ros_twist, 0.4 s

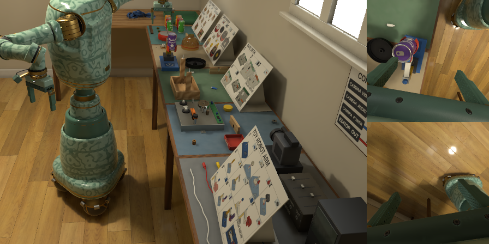R 127 -638 248, 1 1 -100, -94 35 0, 110. L 356 415 342, -2 6 -100, -95 -31 0, 110. Base. Camera 924 -1883 982, -15 86 -50, 98 20 6

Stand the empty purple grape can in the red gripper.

finished: true
